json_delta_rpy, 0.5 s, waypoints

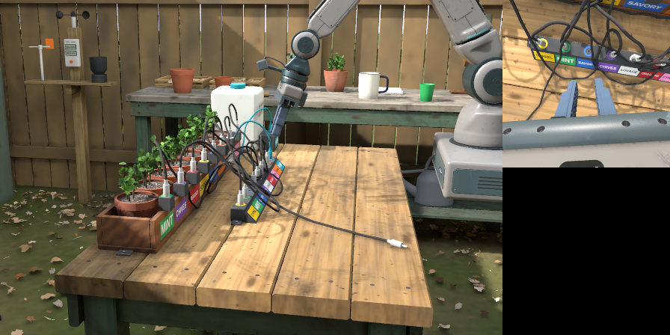R 577 91 197, 30 9 -95, 28 -96 0, 23. Base. Camera 325 1576 487, 20 -95 -25, -98 -21 1

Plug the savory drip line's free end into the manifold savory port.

{"arm": {"position": {"x": -125.9, "y": 101.4, "z": 2.5}, "rotation": {"roll": -8.5, "pitch": 26.4, "yaw": -23.3}}, "base": {"forward": 0.1, "left": 0.0, "turn_left": 0.0}}
